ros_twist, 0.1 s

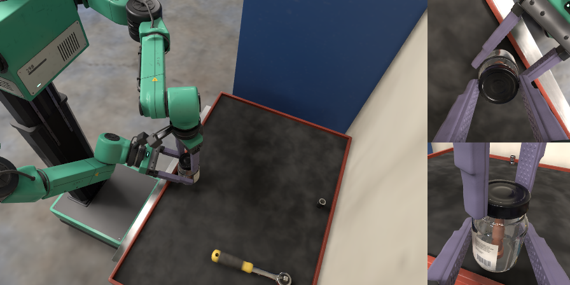R 541 -53 37, 91 28 -31, 29 -96 0, 59. L 536 -54 93, 0 0 -100, -89 46 0, 50. Camera 755 -430 818, -21 52 -83, 91 41 3

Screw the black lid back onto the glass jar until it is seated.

right_twist: {linear: {x: 0.000, y: 0.000, z: 0.000}, angular: {x: 0.00, y: 0.00, z: 0.00}}
right_gripper: {position: 0.049}
left_twist: {linear: {x: 0.001, y: 0.000, z: 0.000}, angular: {x: 0.00, y: 0.06, z: -2.00}}
left_gripper: {position: 0.040}
